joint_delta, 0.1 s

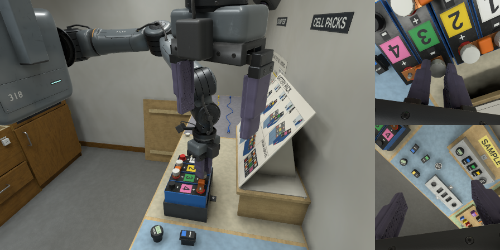R joints 133 13 -138 61 -79 55 -111, 604 -217 453, 2 6 -100, 85 -53 -1, 94. L joints 96 5 -116 69 -68 15 119, 559 43 135, 0 0 -100, 59 81 0, 22. Torso joints 774. Base. Camera 621 -468 563, -19 87 -45, 98 20 -2

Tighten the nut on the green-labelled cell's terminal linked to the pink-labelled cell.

L525489452513541533233494 B500500500
